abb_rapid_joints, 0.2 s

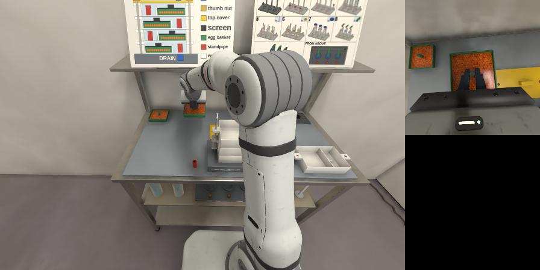R joints -23 20 96 -21 34 37, 664 209 157, 56 2 -83, 2 -100 -1, 12. Torso joints 386. Base. Head 1 43. Camera 6 152 572, 73 2 -68, 2 -100 0
MoveAbsJ [-23.2,20.0,95.6,-21.4,34.3,36.9], vmax, fine, tool0;
g_MoveTo 12.1;
Set_torso [385.6];
Set_base [0.0,0.0,0.0];
Set_head [1.4,43.1];

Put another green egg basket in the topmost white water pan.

MoveAbsJ [-20.4,13.7,99.3,-17.0,36.8,30.5], vmax, fine, tool0;
g_MoveTo 0.0;
